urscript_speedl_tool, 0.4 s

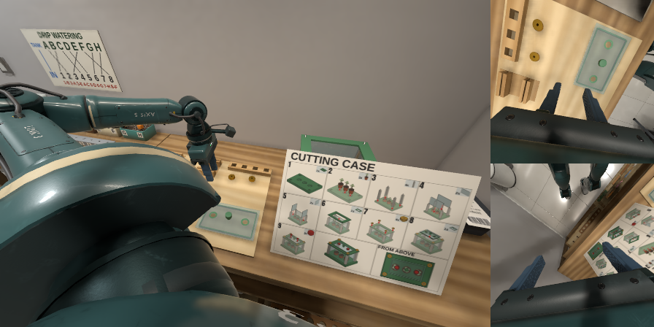R 315 157 -4, 0 100 0, -61 0 80, 110. L -107 393 450, 13 99 0, -13 1 -99, 42. Base. Head 53 38. Camera 541, 0 62 78, 100 0 0

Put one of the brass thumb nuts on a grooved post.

speedl(in_tool([0.000, 0.000, 0.000, 0.00, 0.00, 0.00]), a=5) # right
rq_move(0) # right
speedl(in_tool([-0.219, 0.088, 0.015, 0.01, -0.10, -0.07]), a=5) # left
rq_move(157) # left
set_base([0.000, 0.000, 0.000])
set_head([0.00, 0.00])
